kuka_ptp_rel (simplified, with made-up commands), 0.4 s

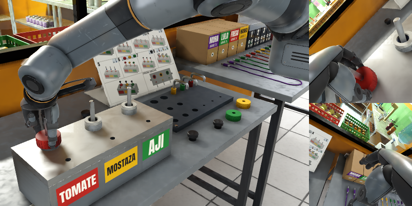R joints 12 79 31 132 74 -113 57, 433 -395 466, -1 0 -100, 90 -43 -1, 96, tips 17 -13 122, 29 106 123, 6 107 125, -18 107 121. L joints 41 108 -68 99 130 -28 -38, 497 534 153, 2 1 -100, -94 34 -1, 48, tips 17 -14 123, 27 -80 125, 6 -78 125, -14 -42 56. Torso joints 691. Base. Camera -68 907 543, 51 -74 -43, -81 -58 3

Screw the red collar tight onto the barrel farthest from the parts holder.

R: PTP_REL {A1 -0.06, A2 -0.05, A3 -0.03, A4 -0.01, A5 -0.08, A6 0.05, A7 -0.05}
L: PTP_REL {A1 5.90, A2 -12.85, A3 1.49, A4 -23.15, A5 10.03, A6 -33.31, A7 -41.08}
L: GRIP(33.8)
